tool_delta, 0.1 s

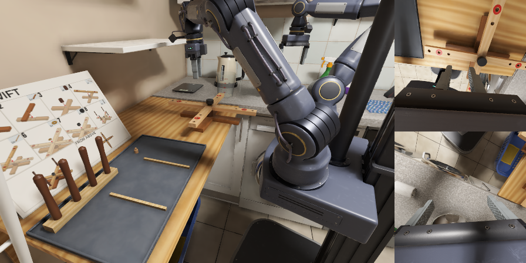R 455 145 1000, 0 100 0, -99 0 -15, 110. L -1 167 827, 8 100 -1, 28 -1 96, 34. Base. Camera 401, 0 46 89, 100 1 0

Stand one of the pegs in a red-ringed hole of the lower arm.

R500500500500500500500 L517452481496494455500 B500500500
